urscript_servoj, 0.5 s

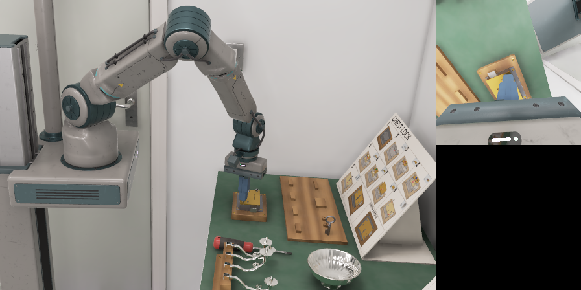R joints 38 50 45 120 -62 38 -14, 487 -8 64, 0 1 -100, -91 41 0, 0. Torso joints 579. Base. Camera 328 -1328 779, 6 92 -39, 100 -4 4
servoj([0.6626, 0.8739, 0.7904, 2.1007, -1.0860, 0.6566, -0.2463])
rq_move(255)
set_torso([0.579])
set_base([0.000, 0.000, 0.0000])

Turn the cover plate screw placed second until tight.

servoj([0.7859, 0.9933, 0.9669, 2.1030, -1.2491, 0.8095, -1.3312])
set_base([0.000, 0.000, -0.0001])
